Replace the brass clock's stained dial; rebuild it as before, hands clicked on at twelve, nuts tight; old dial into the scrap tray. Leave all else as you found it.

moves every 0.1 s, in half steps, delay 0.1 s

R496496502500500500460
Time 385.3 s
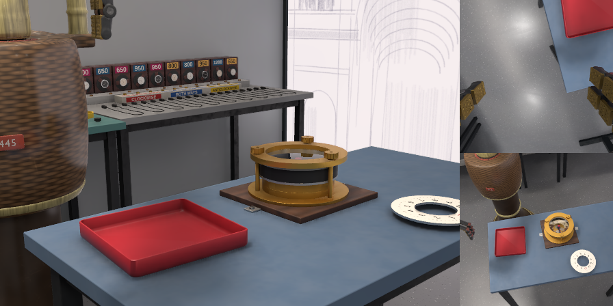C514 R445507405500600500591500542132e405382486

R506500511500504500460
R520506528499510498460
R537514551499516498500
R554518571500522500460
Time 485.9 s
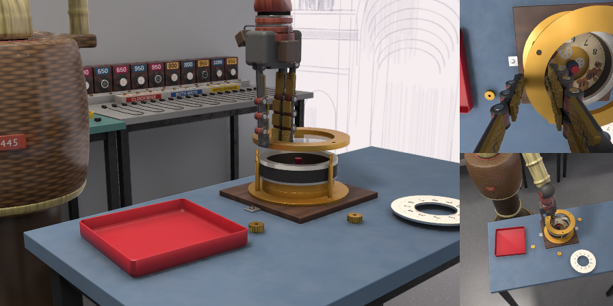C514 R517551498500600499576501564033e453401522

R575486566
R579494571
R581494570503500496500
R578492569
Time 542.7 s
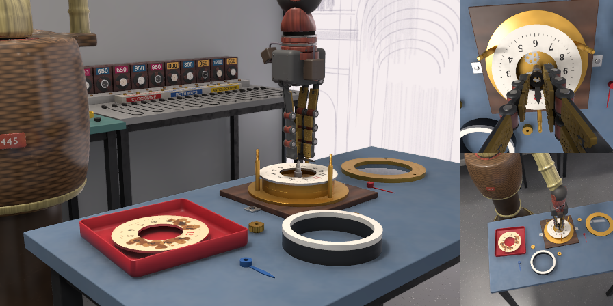C514 R528560508500600500578500563018e461411527

R498508501
R496514500
R496514500
R496510502
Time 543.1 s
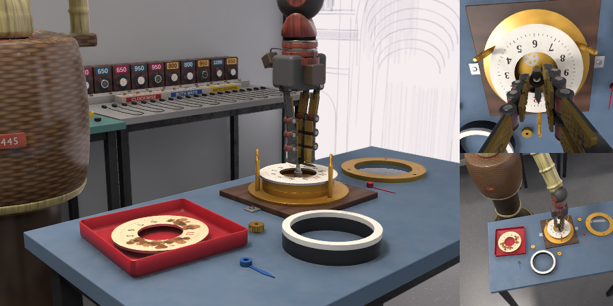C514 R528563508500600500577500563018e462412527

R496506502
R498504501
R498504501
hold
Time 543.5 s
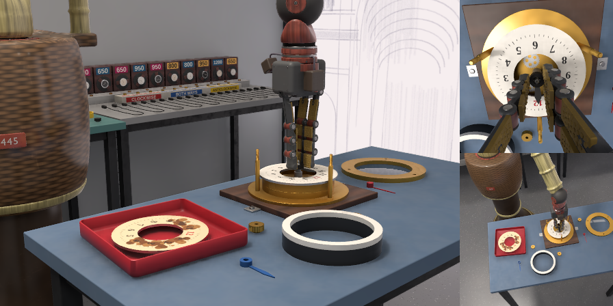C514 R528566508500600500577500563018e463414527

hold
hold
R496500502
R496506500
R496510500
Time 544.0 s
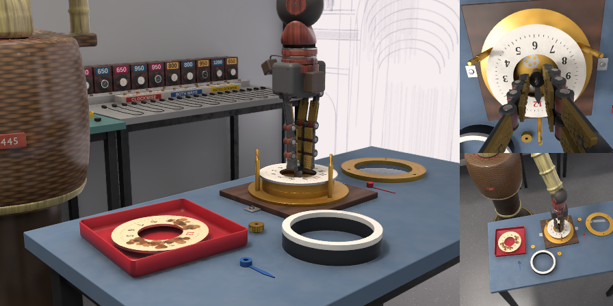C514 R528566508500600500577500563018e463415527

R494512501
R492518502
R490524503
R490528503
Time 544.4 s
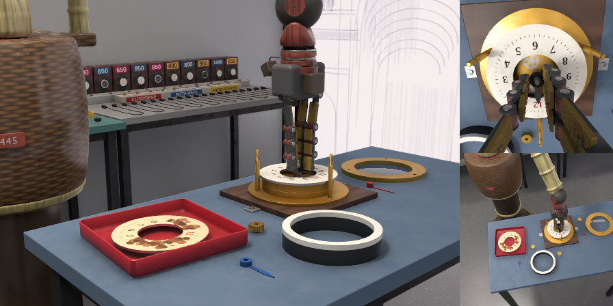C514 R528567508501600500577499563018e463415526

R488530504
hold
hold
hold
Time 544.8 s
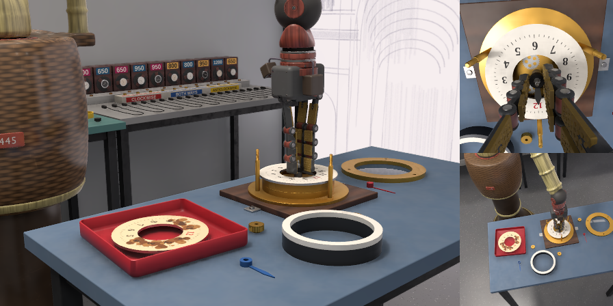C514 R528567508501600500577499563019e464416526

hold
R490514503
R494504501
R495498503
R496494502
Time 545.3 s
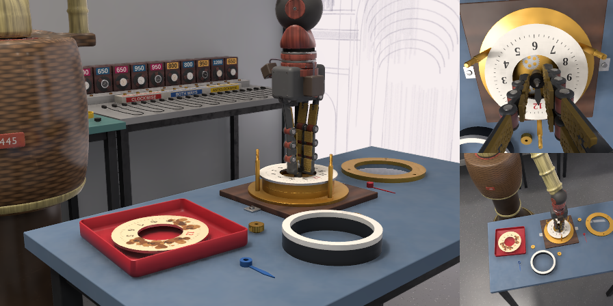C514 R528568508501600500577499563018e464416526

R496492502
hold
hold
hold
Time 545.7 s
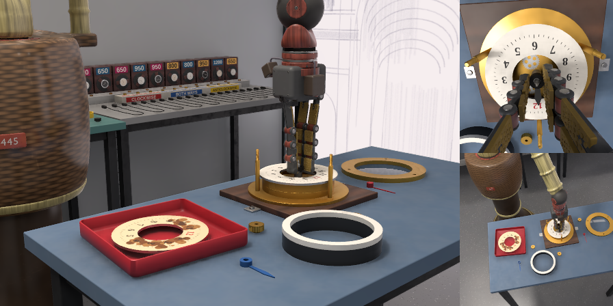C514 R528567508500600500577500563018e463415526

R496494500
R497490499
hold
hold
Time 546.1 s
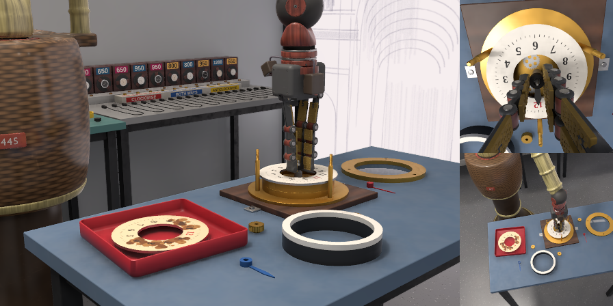C514 R528566508500600500577500563018e463415526

hold
R496498502500500500510
R496500502500500500508
hold
hold
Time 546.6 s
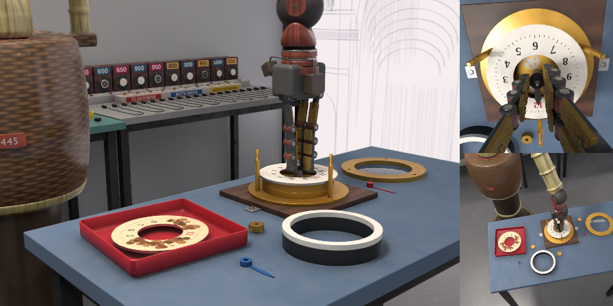C514 R528567508500600500578500563018e463415526

R498496501
hold
hold
hold
R496488502500500500485
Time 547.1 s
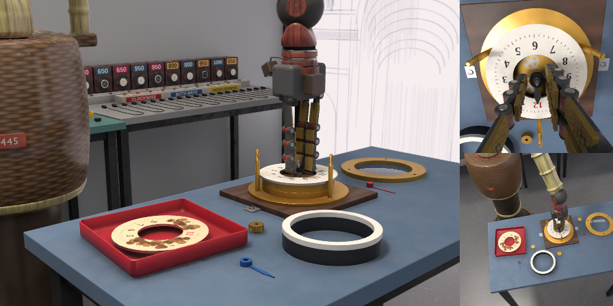C514 R528567508500600500577500563026e463415526

R498482501
R499484503
hold
hold
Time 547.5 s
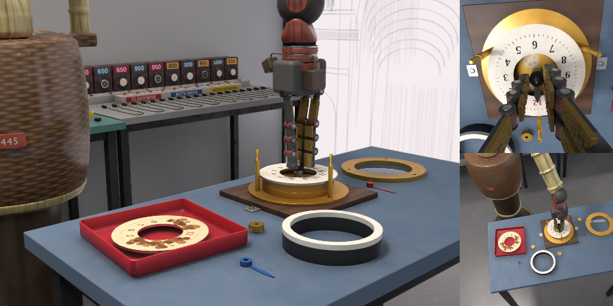C514 R528565508500600500578500563019e463414527

R498500501
R498506501
R495512503
R492516502
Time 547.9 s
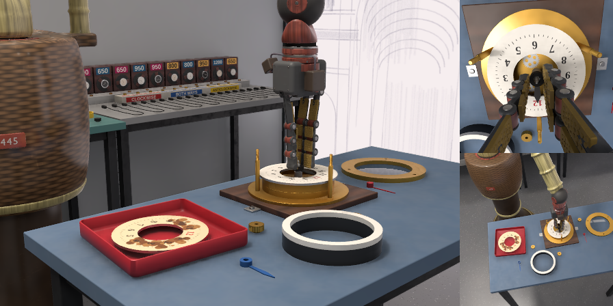C514 R528565508500600500577500563019e463415527

R490522503
R488530504
R487536505
hold
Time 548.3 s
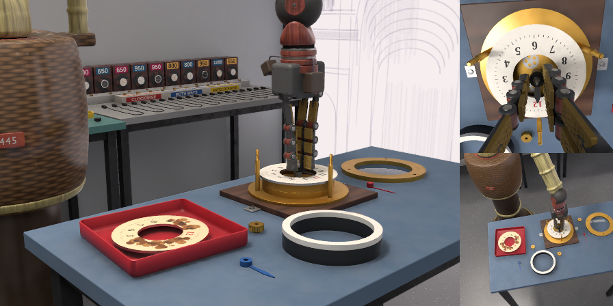C514 R528566508501600500577499563019e463416526

R490512503
R496490502500500500510
R498478501500500500509
R498468501
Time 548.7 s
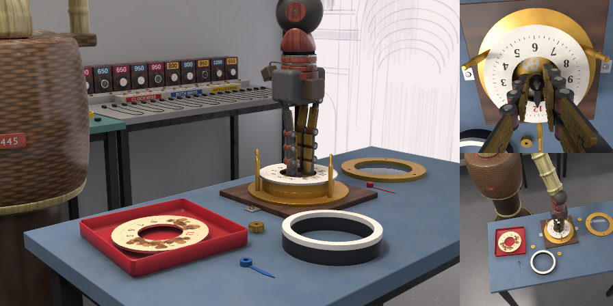C514 R528569508500600500577500563018e464417526

R498474501
hold
hold
hold
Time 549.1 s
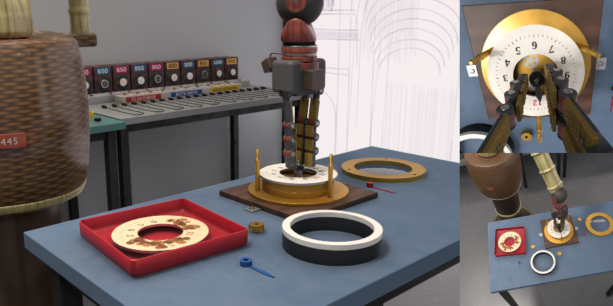C514 R528565508500600500577500563027e463414527

hold
hold
hold
R496502500500500500473
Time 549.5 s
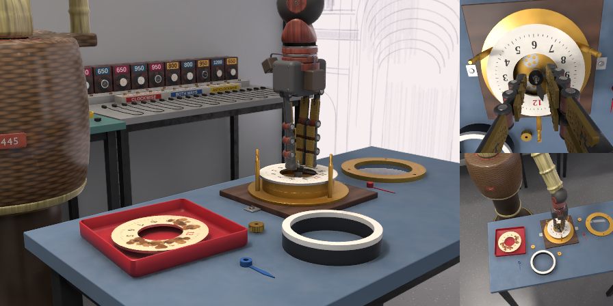C514 R528565508500600500577500563027e463414527

R496510500
hold
R498500501
hold
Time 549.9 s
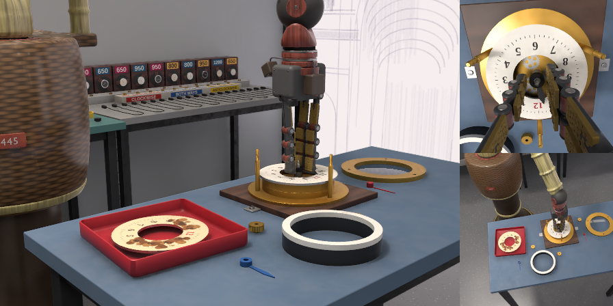C514 R528567508500600500577500563027e463415526

hold
hold
hold
hold
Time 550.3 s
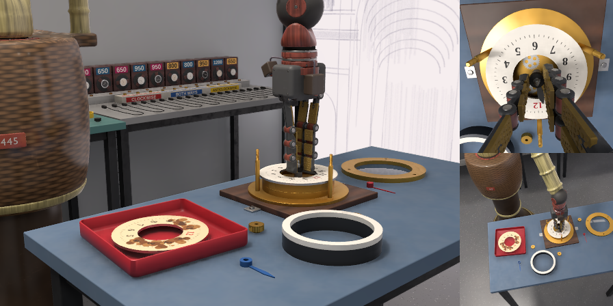C514 R528567508500600500577500563019e463415526

R496494500
R496492500
hold
hold
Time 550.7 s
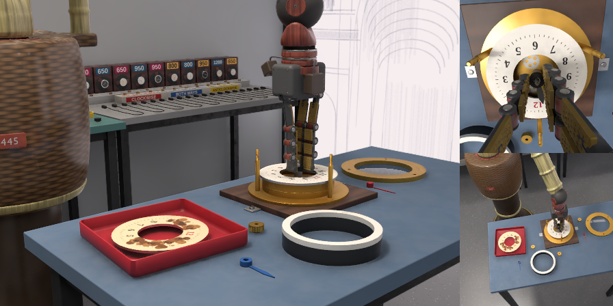C514 R528566508500600500577500563018e463415526

R496496502
hold
R496494502
R496490502
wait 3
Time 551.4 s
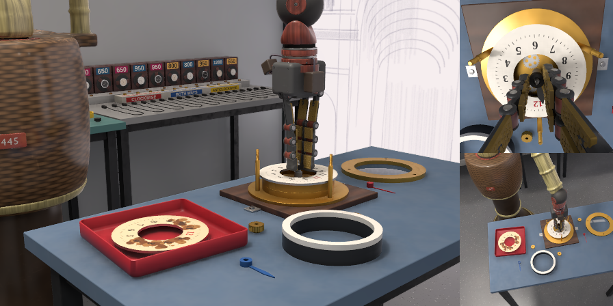C514 R528566508500600500577500563018e463414527

R498500501500500500510
R498504501500500500508
R498504501
hold
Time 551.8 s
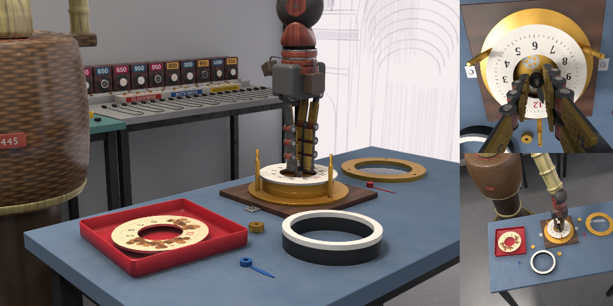C514 R528567508500600500578500563018e463415527

hold
R496496500
hold
hold
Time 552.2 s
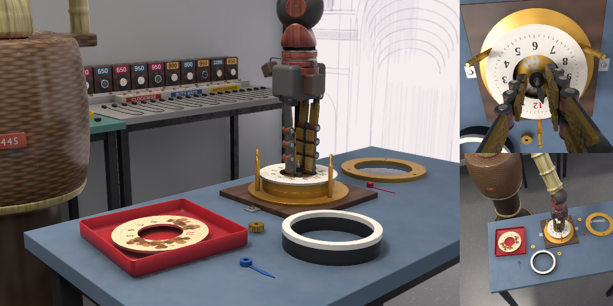C514 R528567508500600500577500563027e463415526

hold
R499486503500500500485
R499480503
R499482503
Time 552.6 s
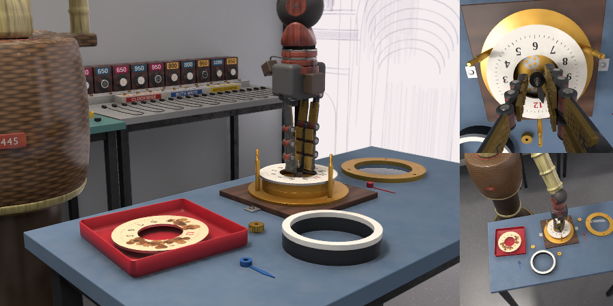C514 R528567508500600500577500563023e463415527

hold
hold
hold
R498502501500500500490
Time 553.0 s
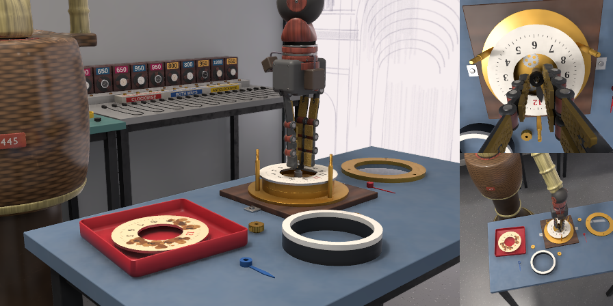C514 R528565508500600500578500563019e463414527

R496506502
R494514501
R492518502
R488526504
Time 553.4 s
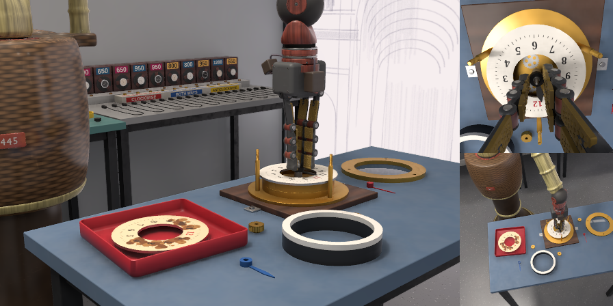C514 R528566508500600500577500563018e463415527

R487534505
R486540503
R487542505
R490530503
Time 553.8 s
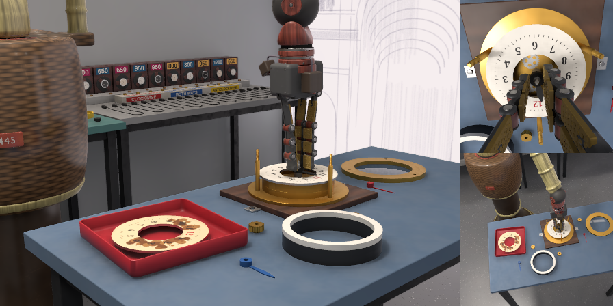C514 R528566508503600500577498563018e463415526

R495516503500500504510
R496502502500500504509
R498490501
R498488501
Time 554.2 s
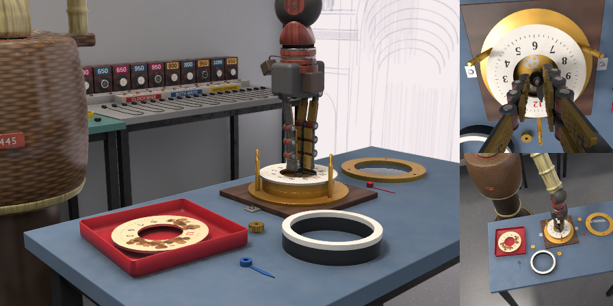C514 R528566508501600501577499563018e463415526

hold
hold
hold
hold
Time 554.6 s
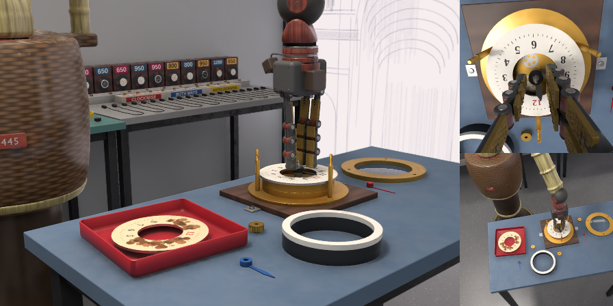C514 R528565508500600500577500563027e463414527

hold
hold
hold
hold
R496502502500500500473
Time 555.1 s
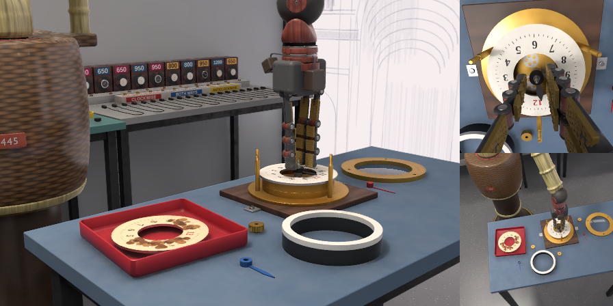C514 R528565508500600500577500563027e463414527

R496510500
hold
hold
hold
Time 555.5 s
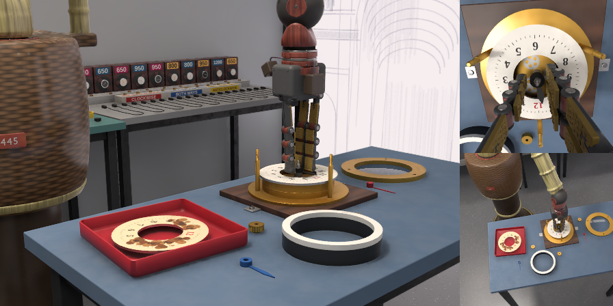C514 R528567508500600500577500563026e463415526

hold
hold
hold
hold
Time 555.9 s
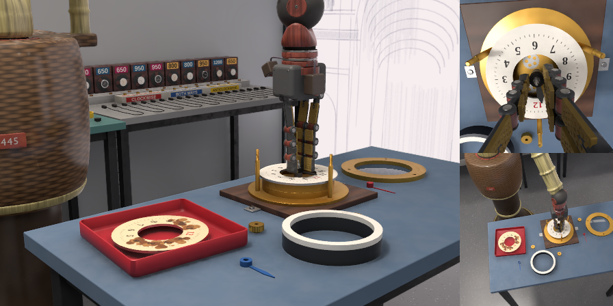C514 R528567508500600500577500563019e463415526

R496492502
hold
hold
R496494500500500500510
